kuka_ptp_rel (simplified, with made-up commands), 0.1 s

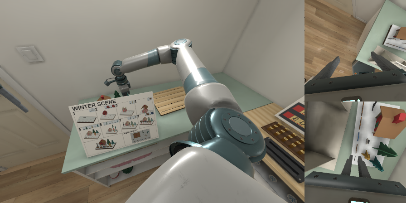R joints 99 50 -111 100 93 -75 -21, 613 -326 102, 0 0 -100, 94 -35 0, 22. L joints 105 27 -91 79 102 -98 58, 684 161 309, 0 0 -100, 9 -100 0, 128. Torso joints 700. Base. Head -47 44. Camera 113 -60 628, 49 -53 -70, -73 -68 0

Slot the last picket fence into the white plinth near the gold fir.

R: PTP_REL {A1 0.58, A2 3.06, A3 -0.28, A4 1.25, A5 -0.52, A6 -0.40, A7 -1.31}
